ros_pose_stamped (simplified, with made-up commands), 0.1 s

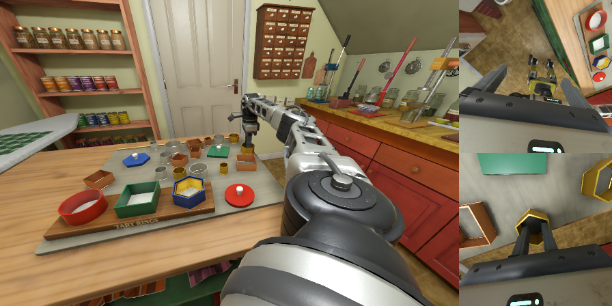R 353 -703 49, 1 -2 -100, 59 -81 2, 25. L 366 169 456, 0 0 -100, 0 -100 0, 110. Base. Head -59 30. Camera 86 -78 386, 44 -75 -49, -86 -51 0
right_pose: {position: {x: 0.3531, y: -0.7027, z: 0.0487}, orientation: {x: 0.950, y: 0.312, z: 0.001, w: 0.011}}
right_gripper: {position: 0.0248}
left_pose: {position: {x: 0.3664, y: 0.1692, z: 0.4561}, orientation: {x: 1.000, y: 0.001, z: 0.001, w: 0.001}}
left_gripper: {position: 0.1100}
base: {forward: 0.0000, left: 0.0000, turn_left: 0.000}
head: {pan: -1.034, tilt: 0.517}

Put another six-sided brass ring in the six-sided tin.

right_pose: {position: {x: 0.3540, y: -0.7022, z: 0.0437}, orientation: {x: 0.950, y: 0.312, z: 0.002, w: 0.011}}
right_gripper: {position: 0.0378}
left_pose: {position: {x: 0.3665, y: 0.1695, z: 0.4564}, orientation: {x: 1.000, y: 0.001, z: 0.001, w: 0.001}}
head: {pan: -1.033, tilt: 0.517}
